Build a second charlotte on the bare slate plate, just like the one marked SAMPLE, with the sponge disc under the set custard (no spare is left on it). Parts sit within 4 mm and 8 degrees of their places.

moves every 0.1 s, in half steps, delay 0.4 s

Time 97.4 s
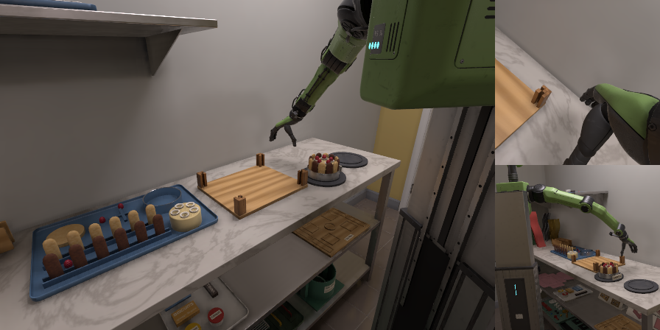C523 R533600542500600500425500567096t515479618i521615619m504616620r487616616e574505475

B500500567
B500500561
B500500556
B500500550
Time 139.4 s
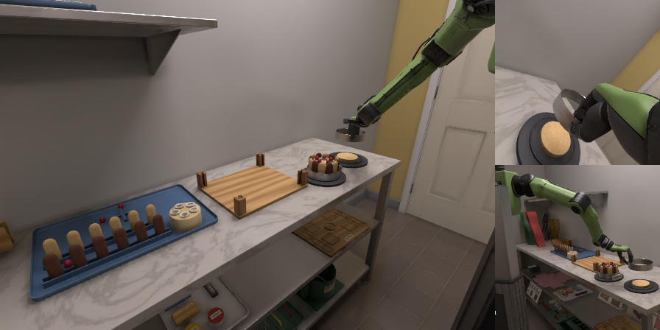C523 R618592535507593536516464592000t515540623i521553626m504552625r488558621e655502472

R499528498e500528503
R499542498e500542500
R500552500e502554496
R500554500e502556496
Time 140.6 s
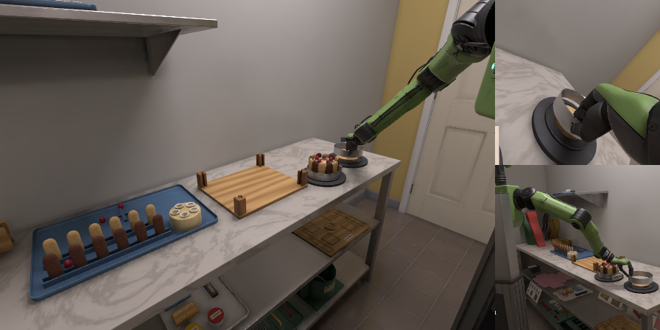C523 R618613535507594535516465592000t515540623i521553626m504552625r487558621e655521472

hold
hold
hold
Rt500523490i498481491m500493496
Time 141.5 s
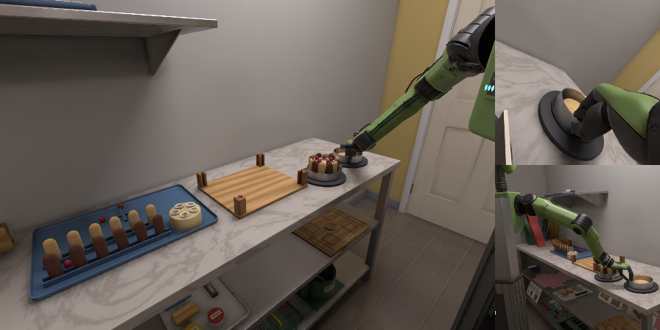C523 R618619535507593536516464592000t515540624i521553626m505552625r487557621e655529472

Rt500494500i500506499m500506499r500505500
Rt500496500i499505499m499505499r500502500
Ri500503500r500499500
hold
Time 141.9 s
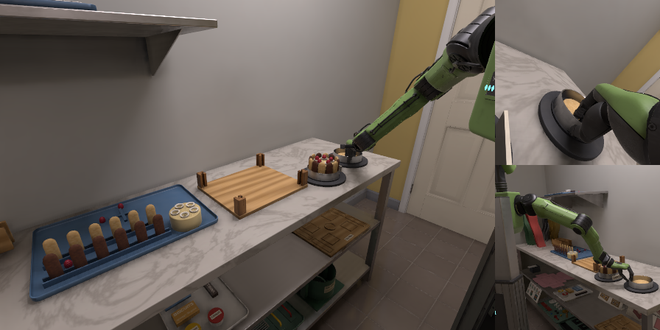C523 R618619535507593536515464592003t515538624i522556626m505555626r487560622e655528473

Ri500499500r500498500
hold
hold
R500496500
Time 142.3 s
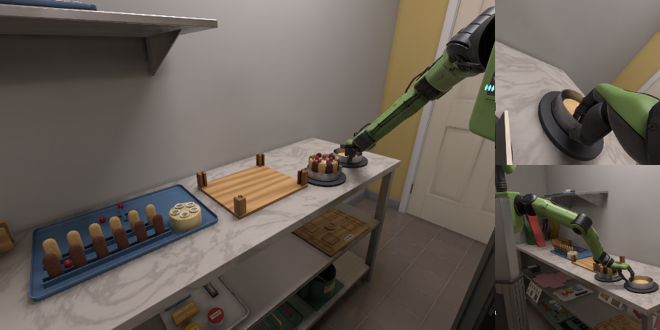C523 R618619535507593536515463592013t515533624i521561626m504561625r487562622e655528473

R500486500e500486500
R500470500e502472499
R500456500e500456500
R502444499e498444504
R502440499e496438508
R499446498e498446504
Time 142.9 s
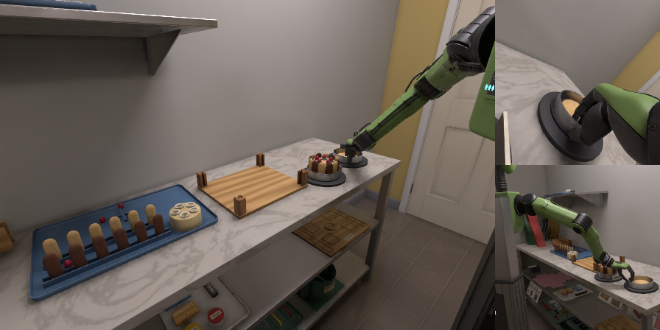C523 R618618535507593536515463592013t515533624i521560625m504561625r487561622e655527473

R500452500e498452501
R500454500e500456500
R500454500e500456500
R500462500e502464496
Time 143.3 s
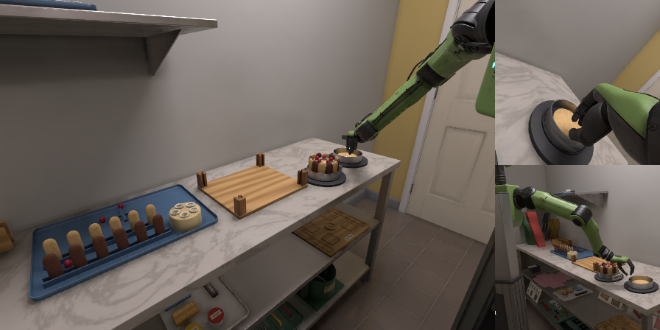C523 R618607535507593537515463591013t515533624i521560625m504561625r487561622e655516473

R500476500e502478493
hold
hold
hold
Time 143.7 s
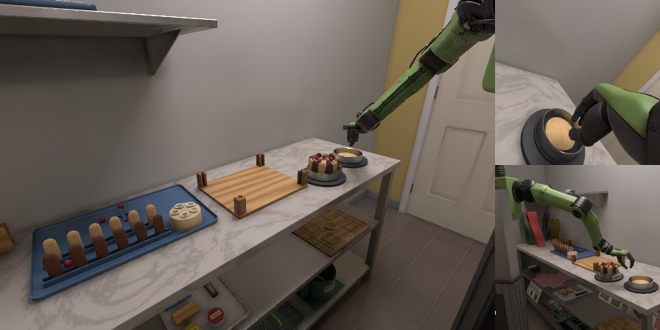C523 R618597535507593537515463592013t515533624i521560625m504561625r487561622e655506473

hold
hold
Rt500499501i500502501
Rt499487503i500518502m500508502r500503501
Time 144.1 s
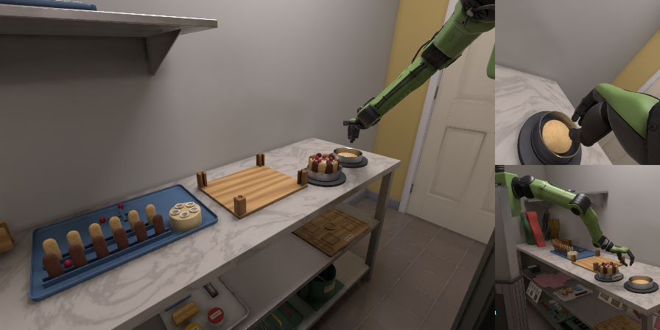C523 R618594535507593536516464592013t515533624i521560625m504561625r487561622e655504472

Rt498464501i500543497m499531501r500514502
Rt498446491i500555488m499550494r499543498
Rt500446482i500547484m500558483r500559487
Rt500464482i500526487r500553481
Rt501482488i500515490r501530484
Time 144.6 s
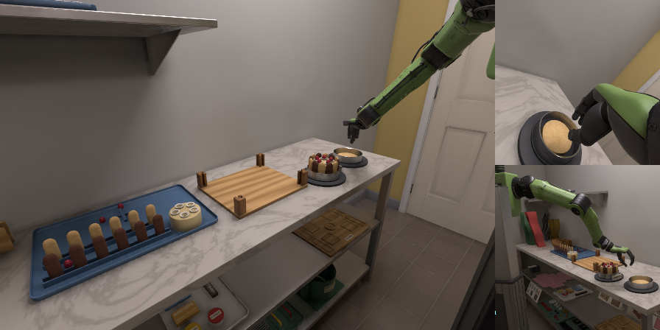C523 R618594535507593536516464592027t515526626i521570627m504565626r487563622e655504473

Rt501493494i500507494m500507494r501512491
Rt501497496
B501500502
Rt500499499r500501500 B507500512
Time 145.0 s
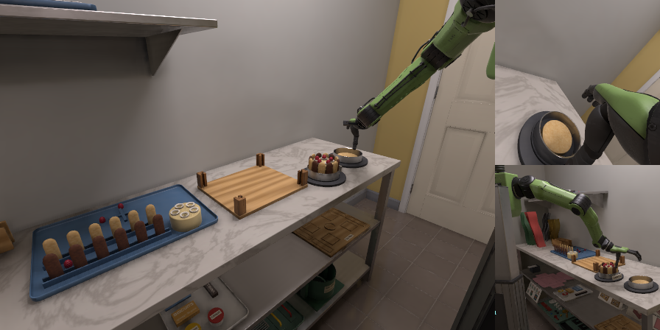C523 R618594535507593536515464592096t514469611i521624612m504626612r487624610e655504473

B517500529
R492500499 B527501546
B535502560
R486500498 B539502567
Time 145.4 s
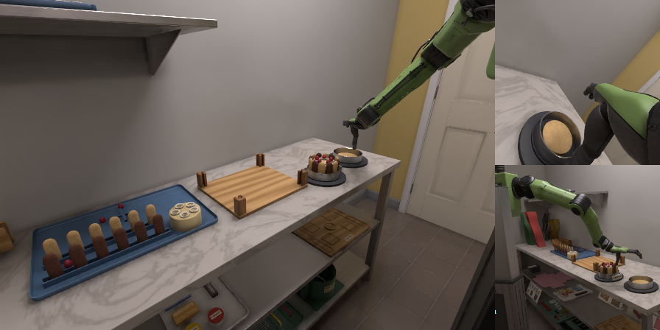C523 R618594535507593536515464592096t515464606i521629607m504630608r488630604e655504473

B540503568
B538502565
B533502554
B526501542
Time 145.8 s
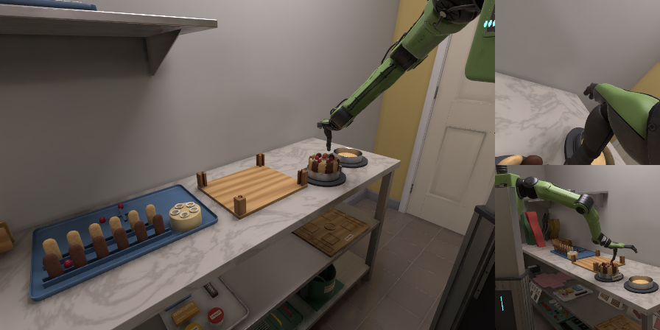C523 R579594532502593536502464593096t515464606i521629607m504630608r488631604e630504475

R504498502 B515501526
R507498502 B505500511
R512498503 B500500511
B500500525
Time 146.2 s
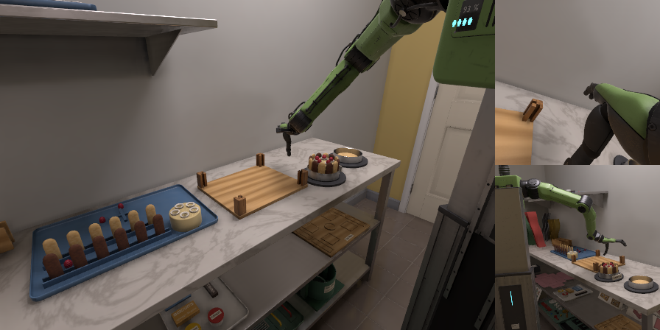C523 R533594519495593536485463592096t515464606i521629607m504630608r488631604e592504472

R499498498 B500500542
R488500494 B500500556
B500500565
R499500498 B500500571
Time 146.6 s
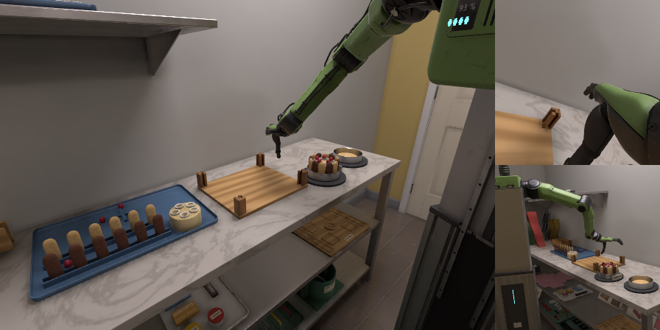C523 R524594515493593536481463591096t515464606i521629607m504630608r488631604e581504470

R503498500 B500500572
B500500570
B500500563
R499500498 B500500553
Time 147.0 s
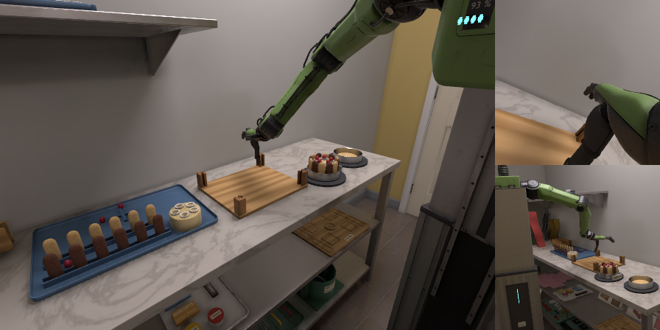C523 R496594498488593534465464586096t515464606i521629607m504630608r488631604e563504465

B500500541
R504498502 B500500526
R505498503
R504500505
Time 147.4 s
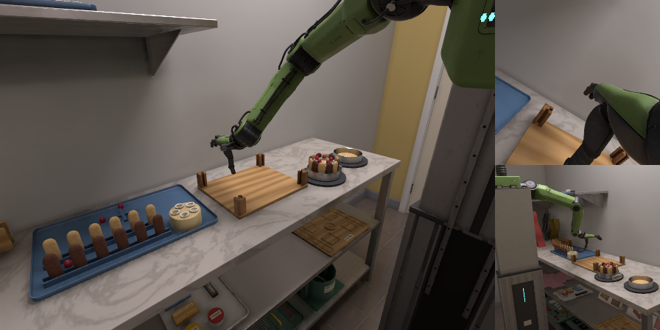C523 R470594473481593531449463578096t515464606i521629607m504630608r488631604e542504454

hold
hold
hold
R499498498500498500500t500501501i500500501m500500501r500498501
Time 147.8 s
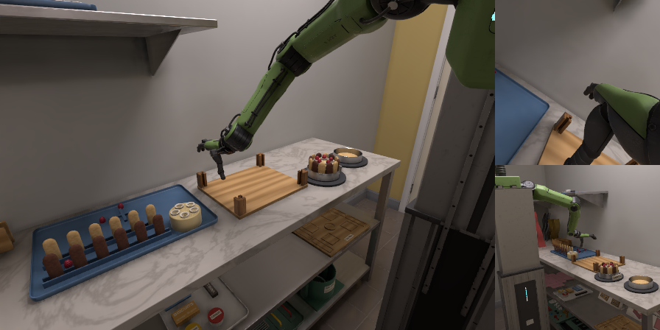C523 R462594464479593530444463574096t515464606i521629607m504630608r488631604e533504448

R491498489499490496500t500508507i500491508m500491508r500490508
R483496478498480491500t500512509i500488510m500488510r500487510
R470494465497468487500t500511509i500487510m500488510r500488509
R461490454496458485500t500508506i500493505m500495504r500495504
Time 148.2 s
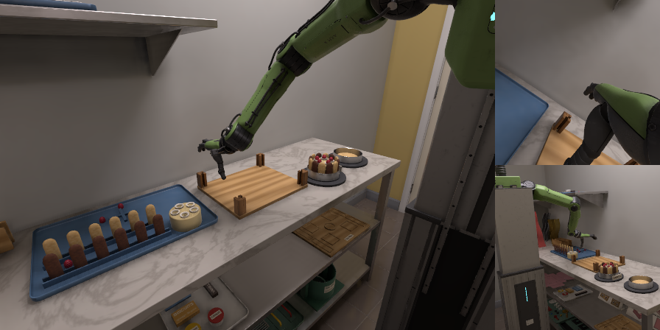C523 R463594465479593530444464575096t515464606i521629607m504630608r488631604e533504449

R456490448496452483500i500498501m501500500r500497503
R454488442497448480500t500501500i500494502m500497500
R455488441495446481500t500495496i500499501m500497502
R460488440495446481500t500499499
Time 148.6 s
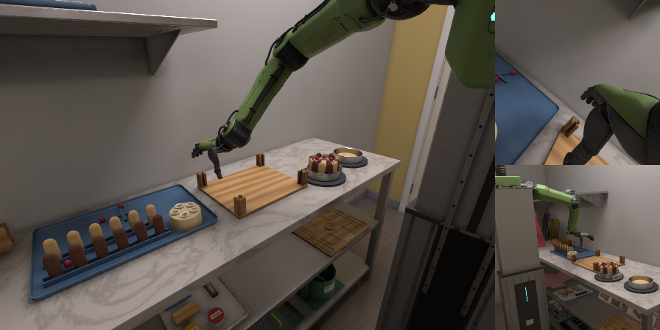C523 R458593460481595525429469563096t515475616i521618617m504618618r488618615e531500449

R465490441495446481500t500505502i499500500m500501500
R471490441493446482500t500516506i500492503m500497500
R479490442490446485500t500501501i500500499m500499500
R488488443490446485500t501497499m500500501
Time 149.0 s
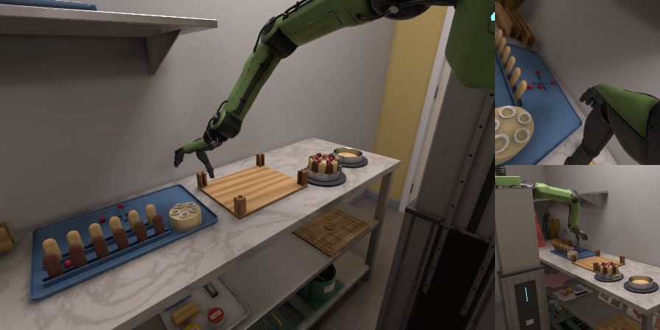C523 R449591447486598515407482532096t515475616i521614619m504616619r488616617e522491447

R497488451490452488500t500493498i500505498
R504490461491462492500
R504494473493474495500
R505496483496486495500
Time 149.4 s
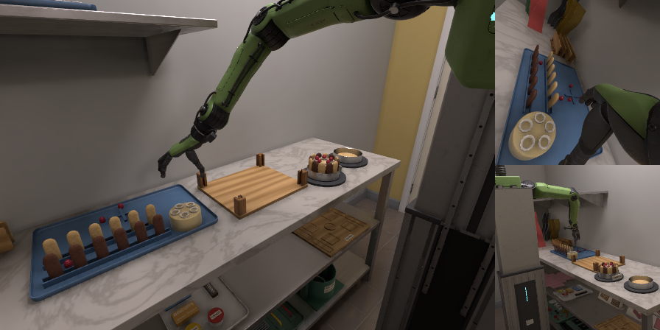C523 R444589434495600507400495492096t515483620i521611620m504614620r488616617e516486444

R502498493499494498500
hold
hold
hold
